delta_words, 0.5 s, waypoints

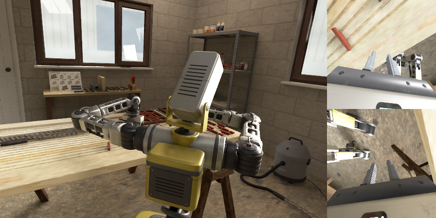R 139 454 958, 0 100 0, -19 0 98, 30. L -152 455 1099, 0 100 0, 95 0 -32, 30. Base. Camera 1312, 1 25 97, 100 -6 0

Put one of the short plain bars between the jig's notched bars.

R right 0 L tipaway 0 B632516642
